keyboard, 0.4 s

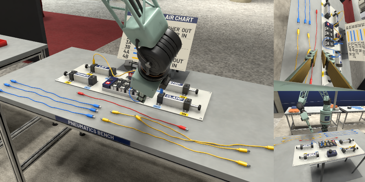R 40 437 743, -6 76 64, 46 -55 70, 21. Camera 567, 1 49 87, 100 -3 0

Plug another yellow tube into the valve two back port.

> d9 f10 s21 k2 e7 j15
